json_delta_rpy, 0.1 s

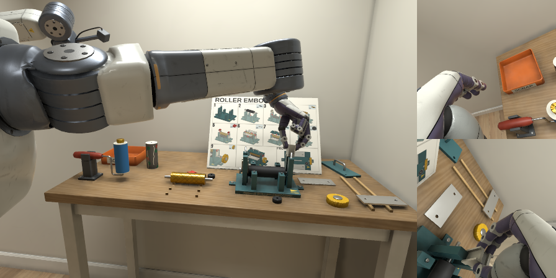R 378 -718 139, -33 20 -92, -33 -94 -9, 16, tips 16 30 124, 23 60 126, 6 61 125, -10 43 56, -22 42 51. L 512 -97 275, 0 0 -100, -100 0 0, 96, tips 15 12 123, 21 -106 124, 4 -106 125, -13 -107 122, -28 -104 102. Base. Camera -299 -344 335, 96 -16 -24, -16 -99 1

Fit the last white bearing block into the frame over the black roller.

{"right": {"position": {"x": -0.9, "y": 0.6, "z": -0.9}, "rotation": {"roll": -0.7, "pitch": -0.7, "yaw": -0.5}, "grip": 0.01}}
